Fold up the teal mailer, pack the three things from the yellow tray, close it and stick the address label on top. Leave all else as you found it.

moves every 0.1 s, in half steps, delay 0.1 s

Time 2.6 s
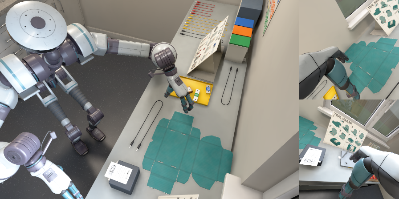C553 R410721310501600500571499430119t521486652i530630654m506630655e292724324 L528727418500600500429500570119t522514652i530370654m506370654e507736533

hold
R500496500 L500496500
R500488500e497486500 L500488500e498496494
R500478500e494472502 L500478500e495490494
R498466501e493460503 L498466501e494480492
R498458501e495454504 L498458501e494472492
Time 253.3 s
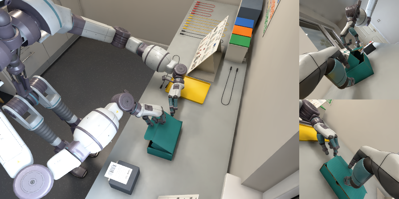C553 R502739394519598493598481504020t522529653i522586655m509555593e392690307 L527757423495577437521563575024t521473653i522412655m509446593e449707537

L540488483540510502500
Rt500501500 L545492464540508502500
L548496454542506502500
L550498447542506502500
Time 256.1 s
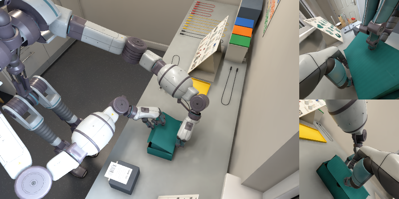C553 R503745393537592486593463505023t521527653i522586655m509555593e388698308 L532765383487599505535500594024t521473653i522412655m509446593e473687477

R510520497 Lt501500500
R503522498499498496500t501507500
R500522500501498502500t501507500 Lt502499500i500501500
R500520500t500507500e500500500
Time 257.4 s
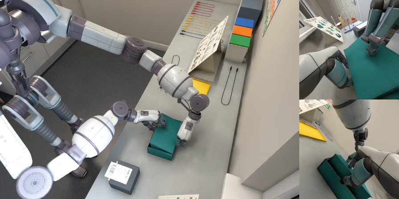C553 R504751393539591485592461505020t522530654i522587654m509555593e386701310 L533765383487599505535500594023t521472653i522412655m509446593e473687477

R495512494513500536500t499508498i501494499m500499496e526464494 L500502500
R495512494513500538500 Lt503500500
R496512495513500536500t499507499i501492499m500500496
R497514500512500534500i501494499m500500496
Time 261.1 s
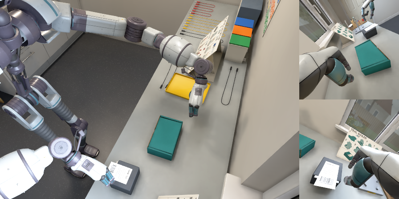C553 R443738323522597492581477446019t521530653i522586655m509555593e318672274 L550741412497600491519509598008t521462653i523422655m509446593e474679512

hold
R496498501 L498498501
hold
R497498500
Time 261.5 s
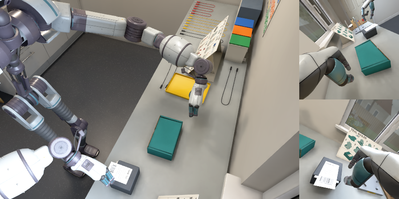C553 R443738323522597491581477446019t521530653i522586655m509555593e318672274 L549741412498600491519509598008t521462653i523422655m509446593e474678512

hold
L499500498
hold
B498501500
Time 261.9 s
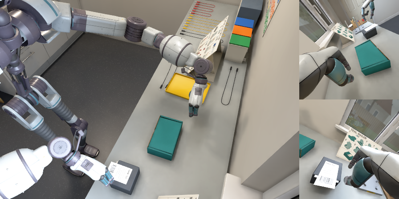C553 R443738323522597491581477446019t521530653i522586655m509555593e317671274 L549741412498600491519509598008t521462653i523422655m509446593e474678512

B488505500
B473510500
R497496505499500498500 B460515499
B455517499
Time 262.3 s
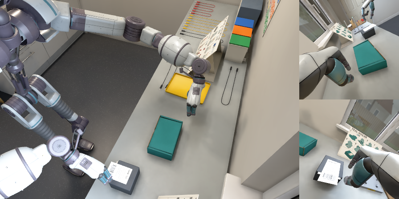C553 R439739327521597492581478446019t521530653i522586655m509555593e314671277 L545743416497600492519508598008t521462653i523422655m509446593e471678516

B460516500
B474510500
hold
hold
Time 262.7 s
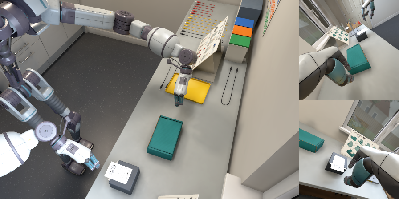C553 R425736340523597490580476446019t521530653i522586655m509555593e302672289 L532739429498600491519509598008t521462653i523422655m509446593e459678528

hold
hold
hold
hold
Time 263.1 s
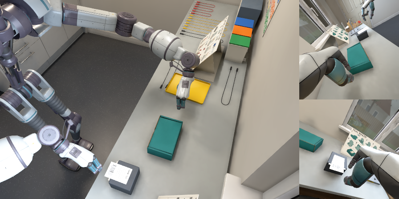C553 R428738338522597491581477446019t521530653i522586655m509555593e302672289 L534741426497600492519509598008t521462653i523422655m509446593e459678527

hold
hold
hold
hold
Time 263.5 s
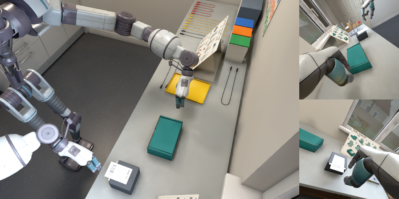C553 R427738338522597491581477446019t521530653i522586655m509555593e302672289 L534741427497600491519509598008t521462653i523422655m509446593e459679527

R496512508493500485500t500502500i500499500
R496526514488500469500
R494540518484500461500t501505499i501496499m500500498
R497538515486500460500t500501500i500498500m499500500
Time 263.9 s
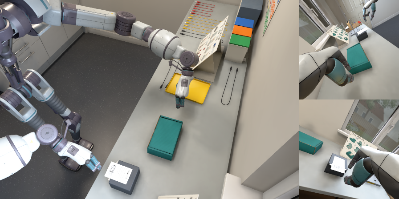C553 R427741339534593486577464447017t521532653i523585655m509555593e300675290 L534741427497600491519509598008t521462653i523422655m509446593e459678527

R497538515486500460500t500502500
R495538517483500460500t500505499i500496499m500500498e492552522
R497540518483500460500t501500500i500501500m500500501e499556524
R498540517483500460500t500498500i500501500m500500501e501560527
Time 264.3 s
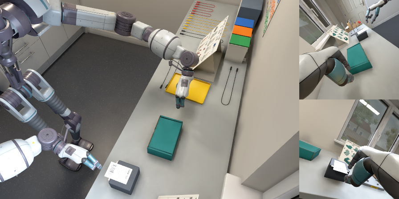C553 R428748342557579477564439453011t521536653i523581654m508554591e297685294 L534741427498600491519509598008t521462653i523422655m509446593e459678527

R506540513485500458500i500502501e507566531
R515536509485500458500e517564530
R528532500486500463500
R541526493489500470500
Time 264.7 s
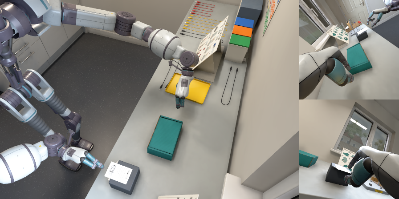C553 R430754343576557470544420460015t521533653i523584655m508554593e299697300 L534741427498600491519509598008t521462653i523422655m509446593e459678527

R548516487493500482500
R547508483497500493500
R531502488
R512502496
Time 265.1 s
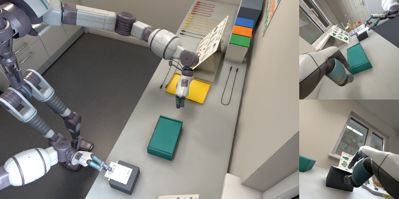C553 R440756340582547468535414464015t521533653i523584655m508554593e305704304 L534741427498600491519509598008t521462653i523422655m509446593e459678527

hold
Rt500502500i500498500
Rt500505500i500495500
Ri500495500
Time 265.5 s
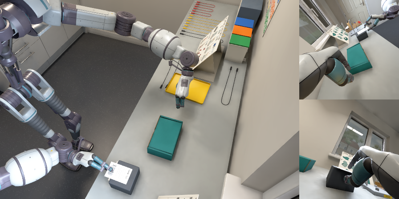C553 R440756340582547468535414464014t522534653i523583655m508554593e305705304 L534741427498600491519509598008t521462653i523422655m509446593e459679527

Rt500504500i501495500
Rt500503500i501495500
Rt500503500i501495500
Rt500503500i500495500
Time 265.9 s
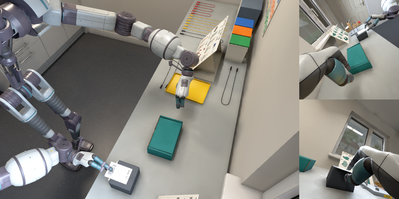C553 R440757340582547468535414464005t522539653i524576655m508554593e305705304 L534741427498600491519509598008t521462653i523422655m509446593e459679527

Rt500504500i500495500
Ri500495500
Rt499504500
Rt499504500i500500499
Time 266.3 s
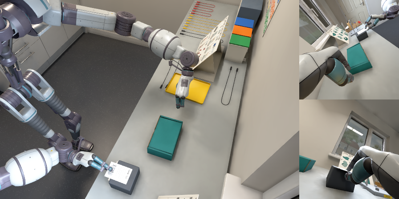C553 R440756340582547468535414464000t522543653i524571656m508554593e305705304 L534741427498600491519509598008t521462653i523422655m509446593e459678527

Rt500504500
Rt500504500
Rt500504500i500501500
Rt500504500 L500500500
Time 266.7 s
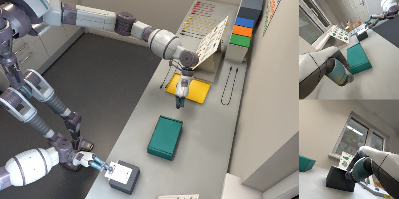C553 R440757340582547468535414464000t521548653i524572655m508554593e305705304 L534741427498600491519509598008t521462653i523422655m509446593e459679527

Rt500502499i500498499
Rt501504498i501494498m500500497
Rt501506497i502491497m500499496
R500498500i501492498m500500496
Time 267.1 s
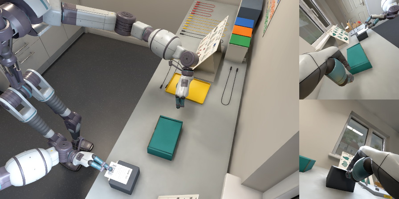C553 R441756340582547468535414464000t522551652i524571654m508555591e305705304 L534741427498600491519509598008t521462653i523422655m509446593e459679527

R498484501m500500496
R494466502m500500496
R490452503m500500496e490474485
R487444506m501500496e488470482
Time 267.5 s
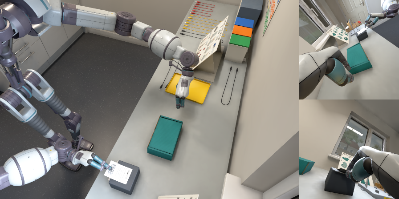C553 R440752340582547468535414464000t522552652i525569654m508554586e305704304 L534741427497600491519509598008t521462653i523422655m509446593e459679527

R485436507m501500496e485468481
R482432507m500500496e481468482
R481426508e479466481
R482430507m500501498e482466484
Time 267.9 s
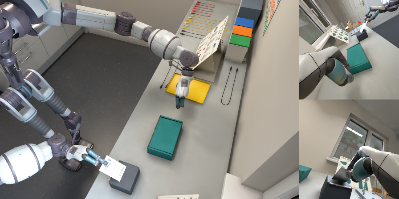C553 R437739342582548468536414464000t522552652i525568654m509554581e302697300 L534741427498600491519509598008t521462653i523422655m509446593e459679527

R488454504
hold
hold
hold
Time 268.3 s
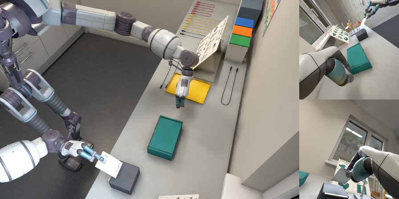C553 R434732343582548468536414464000t522552652i525568654m509555579e299692298 L534741427497600491519509598008t521462653i523422655m509446593e459678527

hold
hold
R540502514498500494500 L497500493500498497500
R581504528496498488500 L496500483501496494500
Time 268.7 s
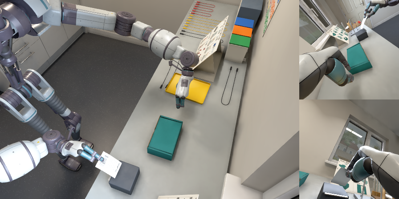C553 R435732342582547468535414464000t522552652i525568654m509555579e299693298 L534741427498600491519509598008t521462653i523422655m509446593e459678527

R608508536493498485500e593566536 L497502477501496494500
R607510535493500485500e594558538 L498504478501496494500
R607508535494500487500 L495502478501494494500
R603506536494498487500 L494498479499494493500
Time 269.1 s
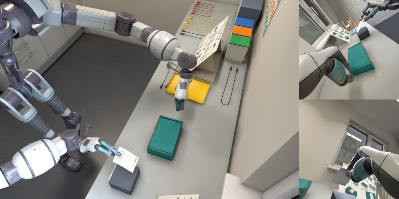C553 R456733349587537467526409468000t522552652i525568654m509555579e315704304 L533742422502600492516507598008t521462653i523422655m509446593e459679527

R598506542496498488500e588544550 L493498478499496493500
R593510549497498490500e589540554 L494500479501496494500
R590510558497500493500e589538557 L495500478501496494500
R585514565498500494500e584536561 L498500478499494493500
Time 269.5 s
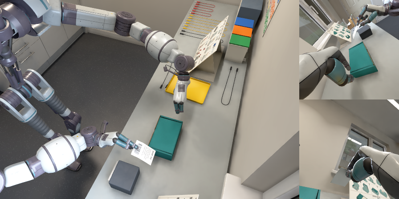C553 R476734358590529466519406471000t522552652i525568654m509555579e333713314 L532741418506600493513506599008t521462653i523422655m509446593e459679527

R578516576e581534566 L494502477
R572512581e575530568 L495498478499494493500
R570512585e573526572 L493498478499494493500
R569516586e573524575 L493504478501496494500
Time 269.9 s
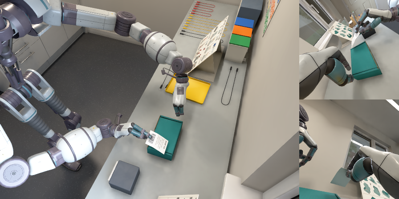C553 R492736373590527466517406471000t522552652i525568654m509555579e349720328 L532741413511599493509506599008t521462653i523422655m509446593e459679527

R570516585e572520578 L495500478501496494500
R567514577e566516573 L497498480501496494500
R543508550 L496502488
R516502520 L498502494499498498500
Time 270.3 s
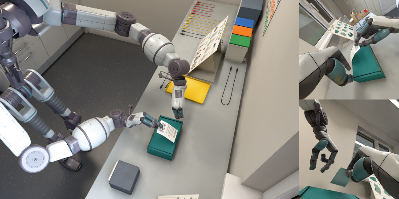C553 R505740389590527466517406471000t522552652i525568654m509555579e364724343 L531741409515599494507505600008t521462653i523422655m509446593e459678526

L499498498
R498500497
hold
hold
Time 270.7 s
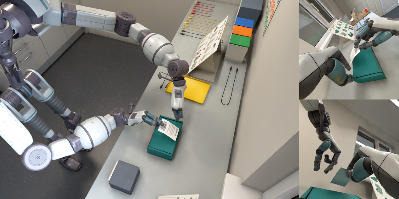C553 R506740390590527466517406471000t522552652i525568654m509555579e366725346 L531741409515599494506505600008t521462653i523422655m509446593e459679527

hold
L502502503
R502502499 L504504502
hold
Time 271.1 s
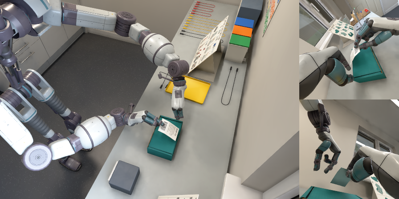C553 R506740390590527466517406471000t522552652i525568654m509555579e366725346 L531742409515599494506505600008t521462653i523422655m509446593e459679527

hold
hold
hold
R497516500501500507500 L482504461502500499500
R495530497503500513500 L468508421503502500500e510498448
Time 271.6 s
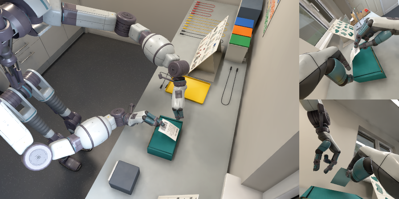C553 R506740390590527466517406471000t522552652i525568654m509555579e366725346 L531742409515599494506505600008t521462653i523422655m509446593e459679526

R490540497504500512500 L456510394503502500500e512500429
R490536497 L463510402503500500500e509500431
R488536504 L468518425502500499500
R488532507 L480526452502500499500
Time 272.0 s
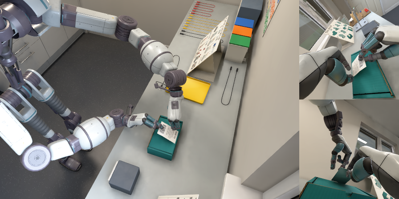C553 R505747390588534467524408469000t522552652i525568654m509555579e364727346 L524744392515599495507504600008t521462653i523422655m509446593e461679515

R492522506 L491532479
L497536493
L501538502
R500500500 L499538498
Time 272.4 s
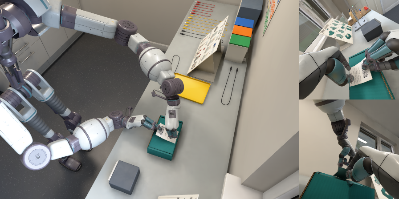C553 R503752391588534466523408469000t522552652i525568654m509555579e363728348 L522750386515599496507503600008t521462653i523422655m509446593e460682509

L499526498
L500510500
hold
Rt500504499i501494498m500500499
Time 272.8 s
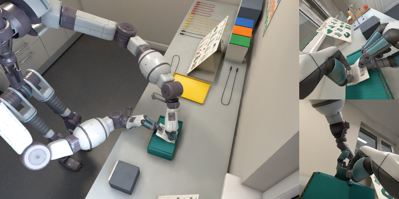C553 R503751391588534466524408469000t522552652i525568654m509555579e363728348 L522754385516599496507503600008t521462653i523422655m509446593e459685508

hold
hold
Lt501500500
hold
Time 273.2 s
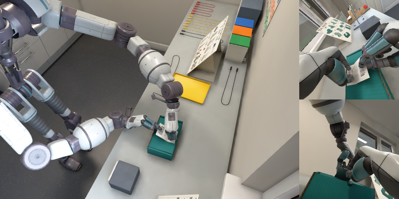C553 R503752391588534466524408469000t522552652i525568654m509555579e363728348 L522754385516599496507503600008t521462653i523422655m509446593e459685508

R500498497
hold
hold
Lt501501500
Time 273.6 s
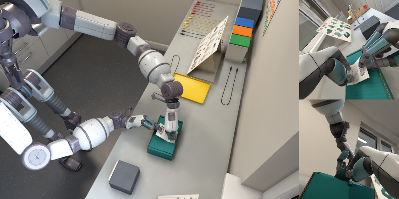C553 R503751391588534467524408469000t522551652i525568654m509555578e363728348 L522754386516599496507503600007t521462653i523422655m509446593e459684508

hold
hold
L500506500
R502498499502500503500t500503499i501496498
R505494496507500515500t500501500i500499500
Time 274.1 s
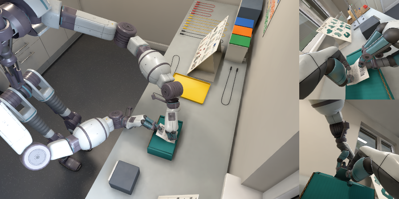C553 R503751391588534467524408469000t522551652i525568654m509555578e363728348 L522754385516599496507503600008t521462653i523422655m509446593e459685508

R507488492510500528500t500499500i500501500e497486477
R508484491513500536500e500480472
R509484493514500537500i500501500e504480476
R508492494514500537500t498499500e506484482
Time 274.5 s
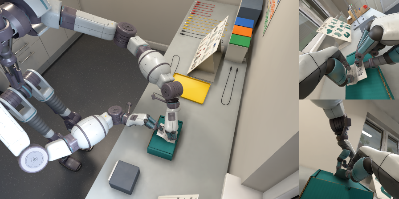C553 R504750390580552470540416463000t524550652i525569654m509555578e362726344 L522754385516599496507503600008t521462653i523422655m509446593e459684507

R506498495513500536500t498497500i499503500e510484487
R506504495512500534500t498491500i499508500m500499503e514484489
R506506495513500533500t497489500i498509500m500500505e517482492 Lt502501501
R506506495513500533500t497489500i499505501m500497507
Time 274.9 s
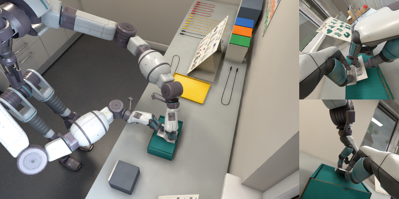C553 R505750389565572475558432456001t523544652i524575654m509555580e364723341 L522754385516599496507503600008t521462653i523422655m509446593e459685507

R506502498512500531500t497492500i500501501m499499508
R500502500507500522500m499501505
R493504503m500501505
R490502503501500504500t499500501
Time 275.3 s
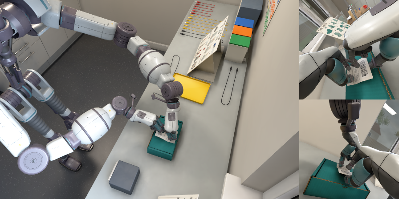C553 R504752389551584480569446452011t521534653i524578655m508554589e368720341 L522754385516599496507503600008t522462653i523422655m509446593e459684507

R490500503t500502501m500500503
R493498503501500502500t501504500m500501502 L501508502
R493500503t501504500
R495500504m500500501
